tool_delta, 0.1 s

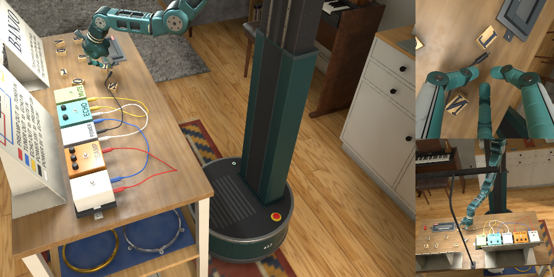R -403 767 1277, 5 89 45, 91 -23 35, 21, tips 0 -19 152, 16 9 152, -16 9 153. Base. Camera 1668, 1 68 74, 100 -1 0

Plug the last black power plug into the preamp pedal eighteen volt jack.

R499499502500500500501t500500500i500500500m500500500 B500500500
